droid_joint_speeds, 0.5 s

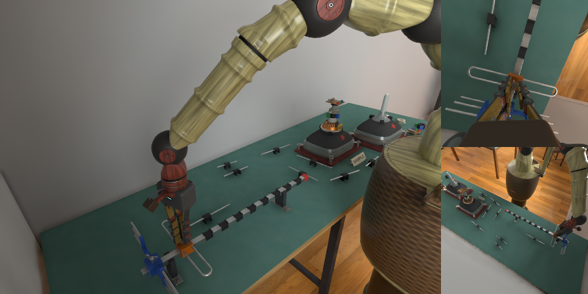R joints -59 47 27 63 0 43 128, 390 613 878, 0 1 -100, -93 -36 0, 12. Torso joints 324. Base. Camera -126 794 1432, 75 -47 -47, -55 -83 -5

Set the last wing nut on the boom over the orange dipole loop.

[0.00, -0.01, 0.01, 0.01, 0.00, -0.01, 1.22, 0.71, 0.000, 0.000, 0.000, 0.000]
